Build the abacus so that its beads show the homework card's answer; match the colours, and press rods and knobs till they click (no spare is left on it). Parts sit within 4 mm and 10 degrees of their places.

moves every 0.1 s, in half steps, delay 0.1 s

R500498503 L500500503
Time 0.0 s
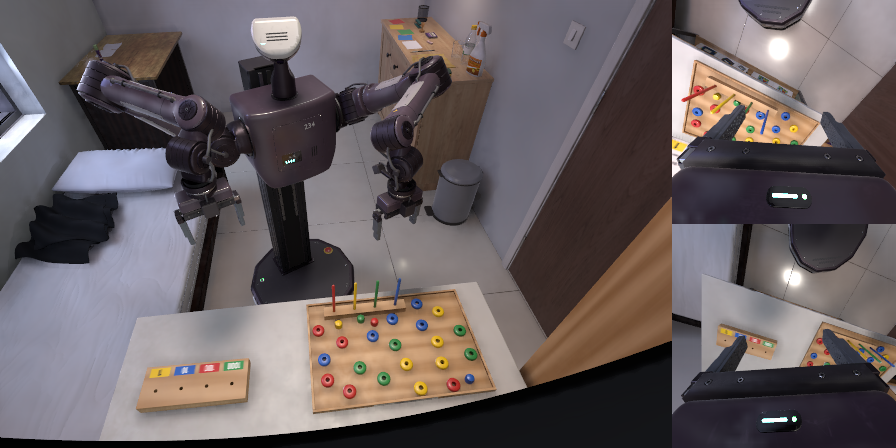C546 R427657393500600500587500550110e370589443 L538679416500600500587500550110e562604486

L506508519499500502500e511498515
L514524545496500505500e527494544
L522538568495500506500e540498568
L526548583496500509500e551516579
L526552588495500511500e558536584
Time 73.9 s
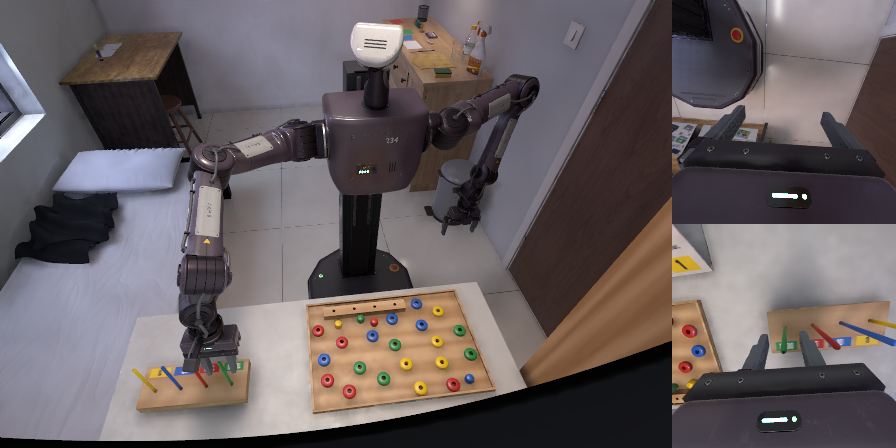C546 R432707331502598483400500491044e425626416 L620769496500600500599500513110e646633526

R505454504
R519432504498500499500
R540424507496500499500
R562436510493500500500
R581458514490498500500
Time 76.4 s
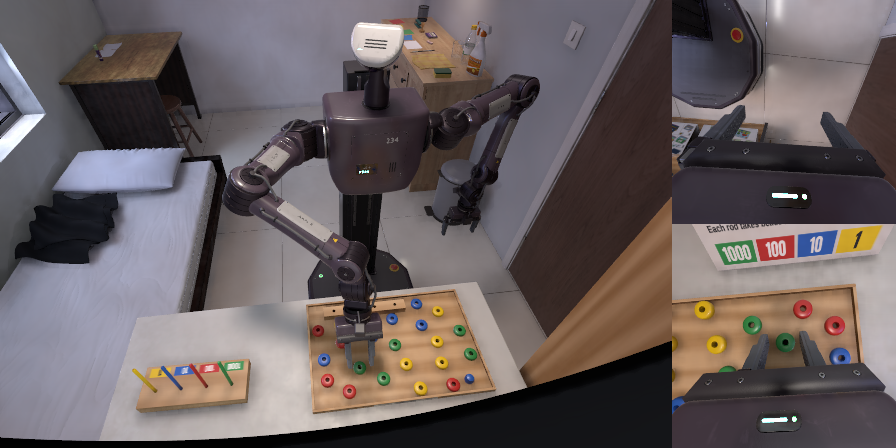C546 R513726342506587451401500488044e447632403 L621769497500600500599500512110e646633526

hold
hold
R496498502
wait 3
R497520500500502500500
R496538499
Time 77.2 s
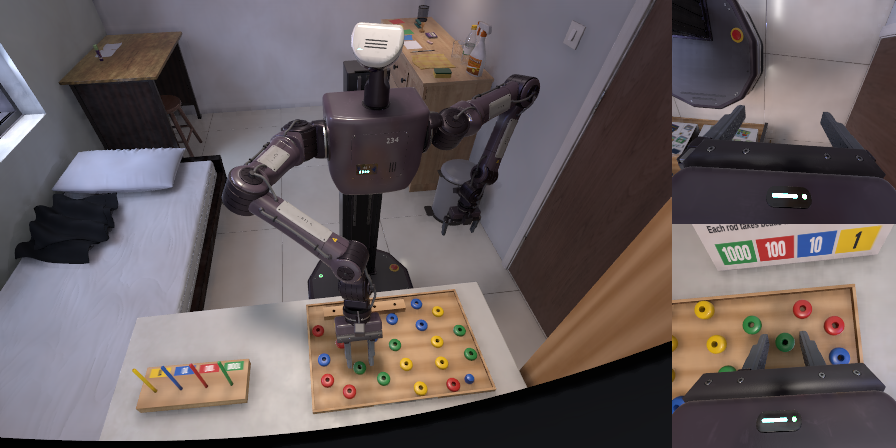C546 R513728342506587451401500489044e447633403 L621769497500600500599500512110e646633526

R497538500
R497526500498500499500
R497512500
R498504503
hold
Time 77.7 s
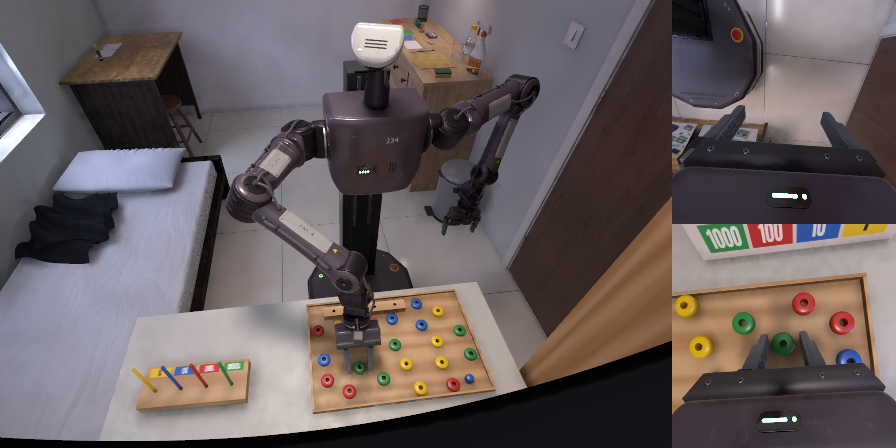C546 R512734342506587450401500489044e448637402 L621769496500600500599500512110e646633526

hold
R497498500500500500460
R497498500500500500460
R499498502500500500460
hold
R499498502500500500460
R499498502500500500490
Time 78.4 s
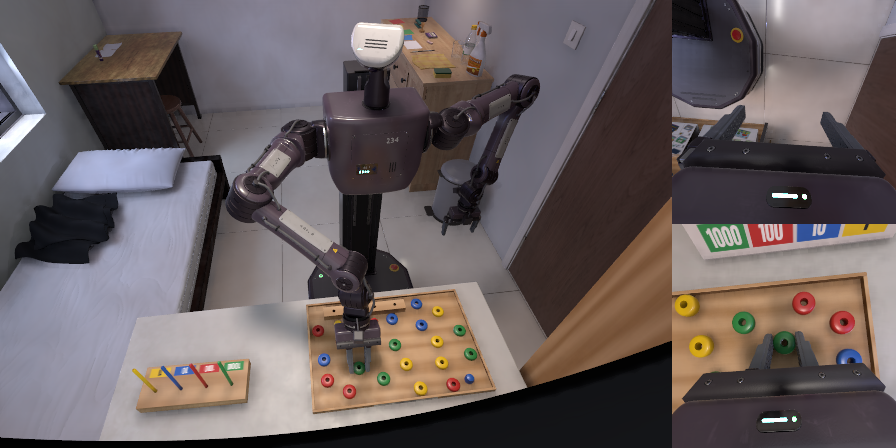C546 R512734342505587450401500489031e448637402 L621769496500600500599500512110e646633526

R497494500500500500490
R490470500500500500490
R478444499
R458428497
R440424494e448458531
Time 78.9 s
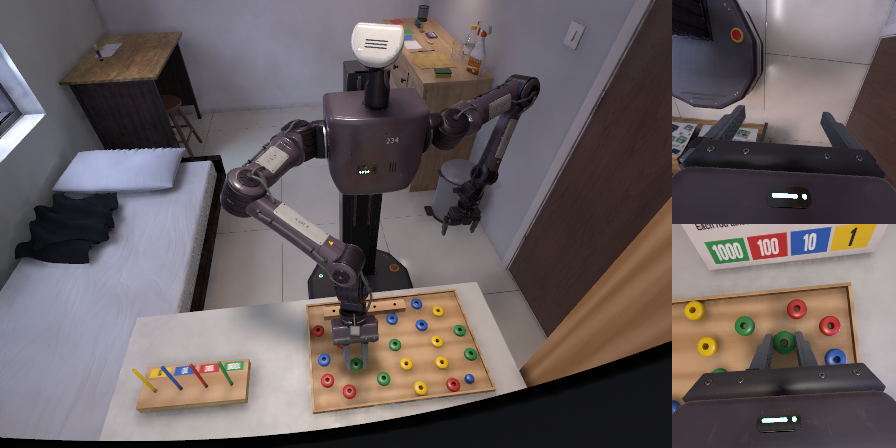C546 R508724341505587450401500489031e442632405 L621770496500600500599500512110e646633526

R425428491
R418434490
R415442491500502500500
R414444490
R412446488
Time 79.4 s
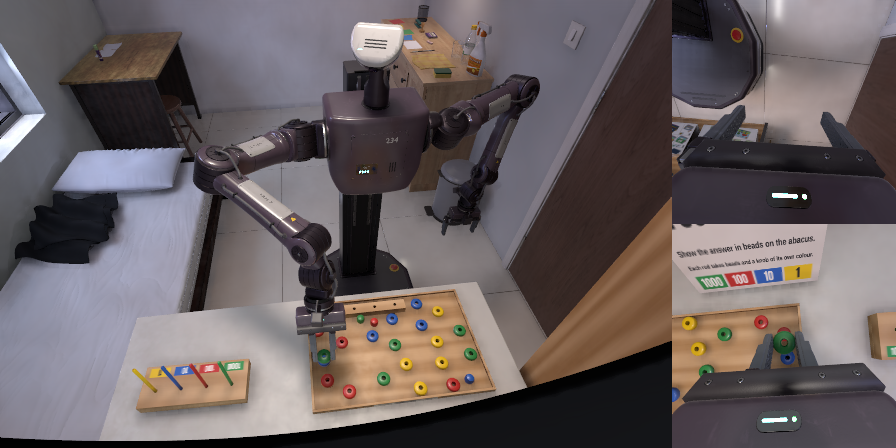C546 R486706338505587450401500490031e426625417 L621769497500600500599500513110e646633526

R412446488e456490544
R412446488e462490542
R412446488500502500500e466494540
R409450489
R408452488
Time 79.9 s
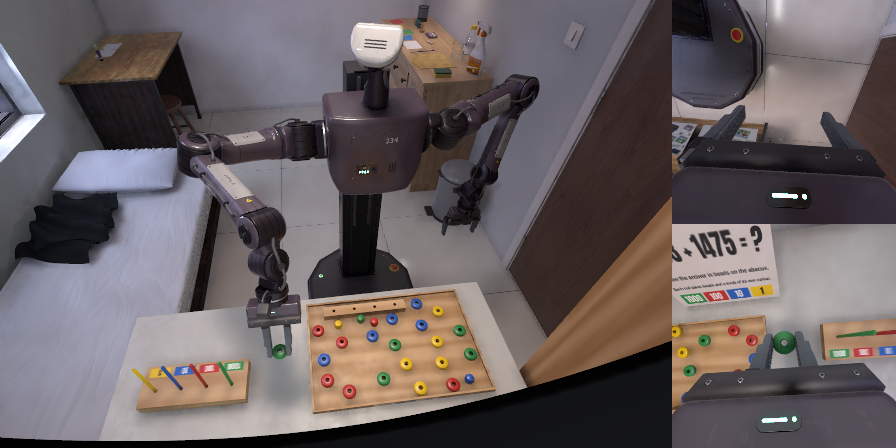C546 R461692334505587450400500490031e414623428 L620769497500600500599500512110e646633526

R408456488
R407464489500502500500
R411480490
R421496490
R443520493e493508507
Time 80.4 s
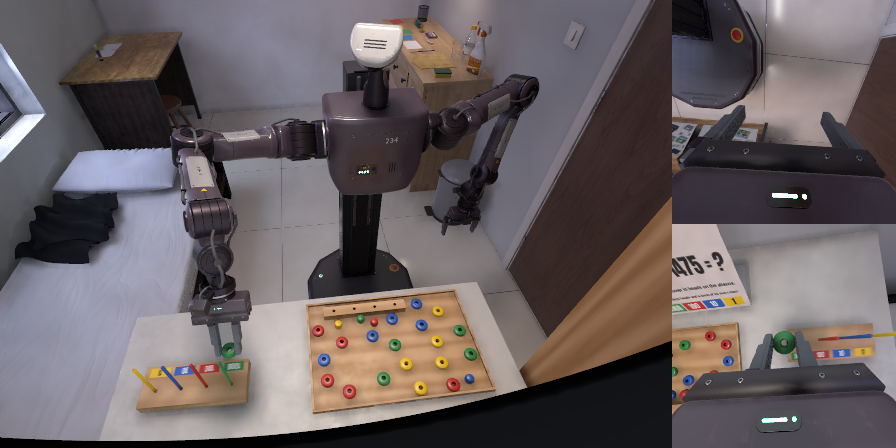C546 R437684330505587450400500491031e409626435 L620769497500600500599500513110e646633526

R468538497e495508504
R487540501
R496530502
R500514503
hold
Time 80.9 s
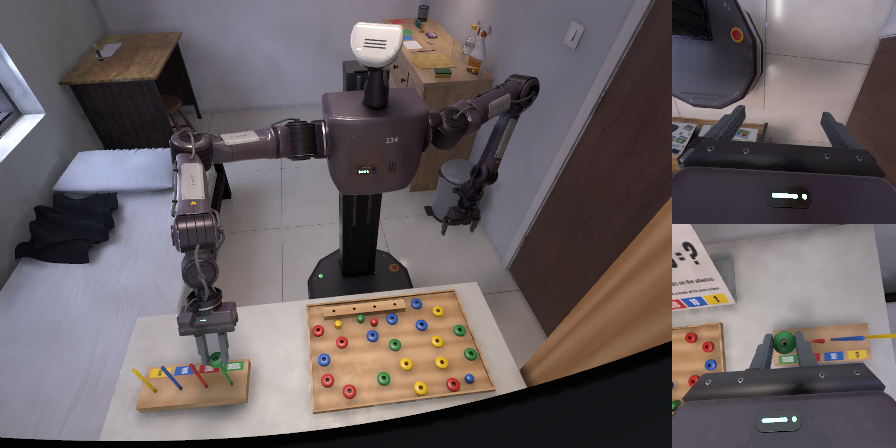C546 R432693330504587450400500491031e408628435 L620769496500600500599500512110e646633526

R502498501
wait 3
R502498504
R503498502
hold
hold
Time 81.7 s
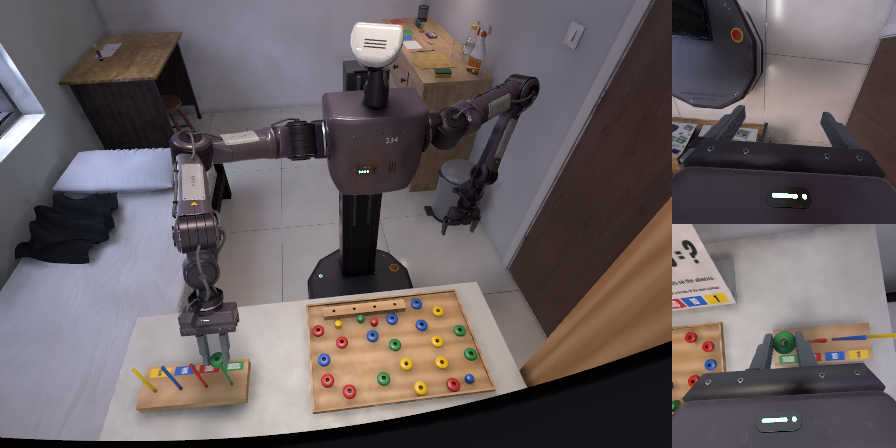C546 R433693330505587450400500491031e408628435 L620769496500600500599500512110e646633526

hold
R499508504
R498516506
R496522505
R498526503
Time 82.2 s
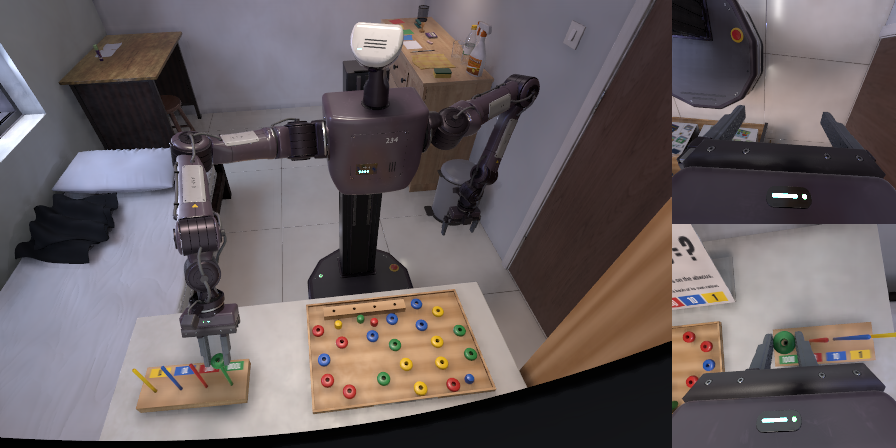C546 R432696330505587450400500491031e408629436 L620769496500600500599500512110e646633526

R499534502e498520496
R499546502
R499568502
R502584501
R500588503
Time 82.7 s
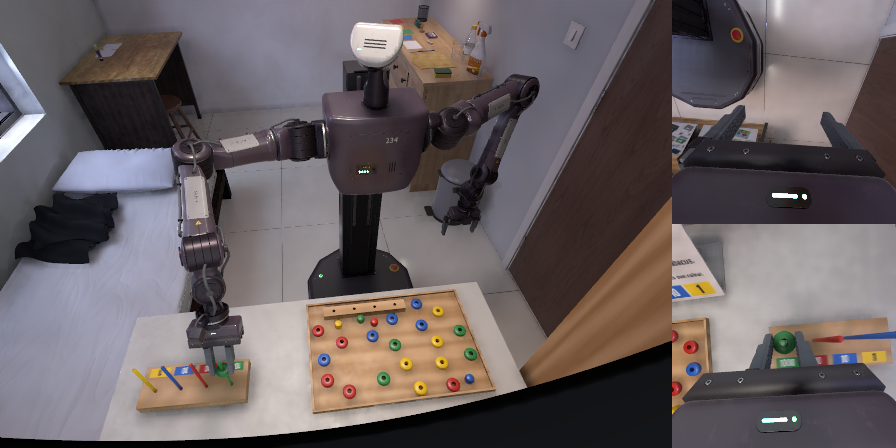C546 R432710330504587451400500491031e407634435 L620769496500600500599500512110e646633526

R500580503
R500560503
R500536503
R500514503
hold
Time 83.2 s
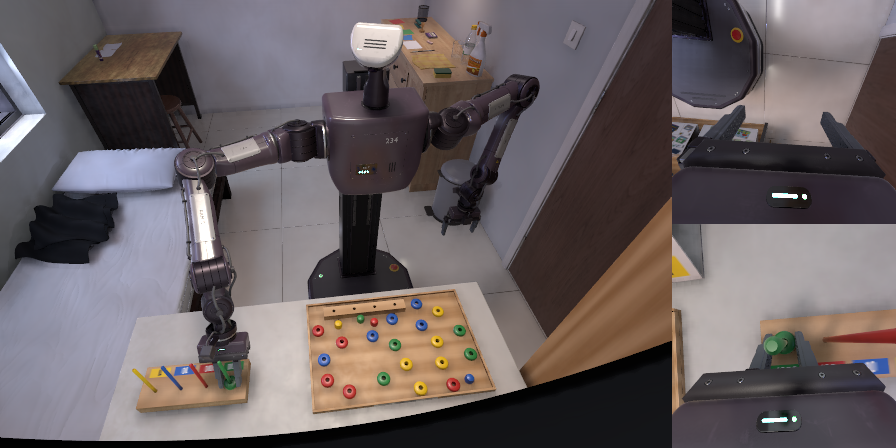C546 R432728330504587450400500491031e409639432 L620769496500600500599500512110e646633526

hold
R500498500500500500514
R500498500
hold
hold
hold
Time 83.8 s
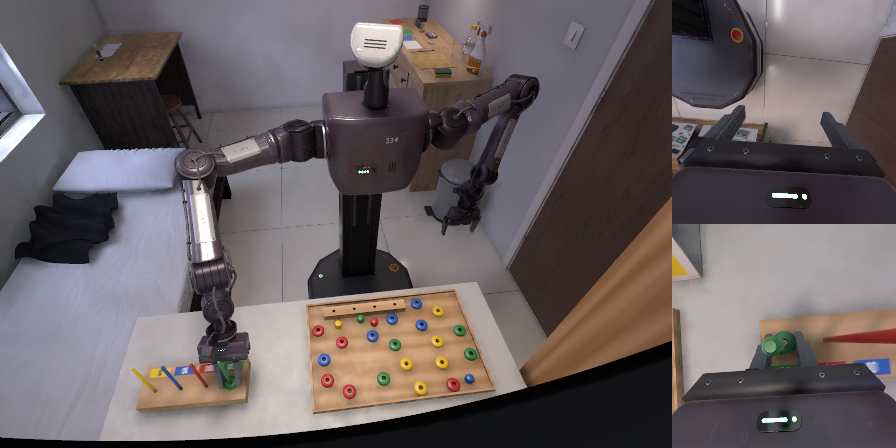C546 R432727330505587450400500491042e409639431 L620769496500600500599500513110e646633526

hold
R500492503
R500466503
R500436500
R499414502
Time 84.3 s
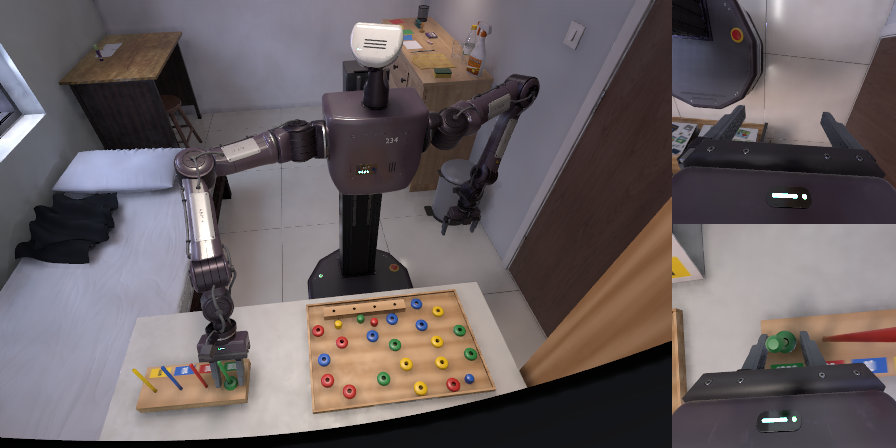C546 R432722330505587450400500491045e408638433 L620769496500600500599500512110e646633526

R500400503
R503396502
R506398502
R520412502
R542430503
